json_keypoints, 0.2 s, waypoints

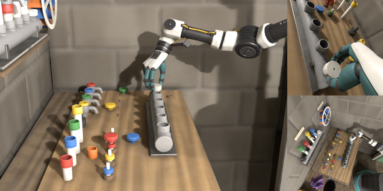R 486 -567 106, 0 0 -100, 82 57 0, 37, tips 15 20 124, 23 72 126, 6 71 125, -10 41 58, -21 40 53. Base. Camera 829 784 552, -20 -92 -33, -98 21 0
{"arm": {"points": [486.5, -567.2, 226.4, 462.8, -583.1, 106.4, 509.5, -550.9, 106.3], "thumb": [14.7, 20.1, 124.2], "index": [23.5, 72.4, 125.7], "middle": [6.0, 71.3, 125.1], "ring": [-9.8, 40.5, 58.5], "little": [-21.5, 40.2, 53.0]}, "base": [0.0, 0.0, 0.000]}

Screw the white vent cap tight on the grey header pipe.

{"arm": {"points": [485.3, -568.3, 226.2, 465.3, -574.3, 106.2, 504.5, -561.2, 106.1], "thumb": [16.2, 37.7, 120.7], "index": [22.5, 62.0, 123.2], "middle": [6.0, 61.9, 122.6], "ring": [-9.9, 41.2, 57.1], "little": [-21.4, 40.9, 51.3]}, "base": [0.0, -0.2, 0.000]}
